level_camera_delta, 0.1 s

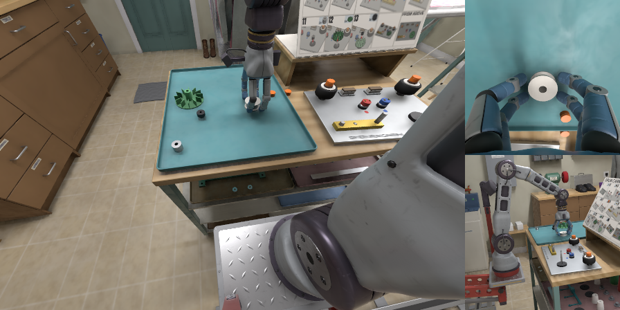R 64 293 412, 0 100 -1, -16 1 99, 48, tips 18 -32 146, 18 32 146, -18 32 146, -18 -32 146. Base. Camera 317, 0 81 58, 100 0 0

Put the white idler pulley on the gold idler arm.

R499501500500500500487t500508500i500492500m500492500r500508500 B500500500
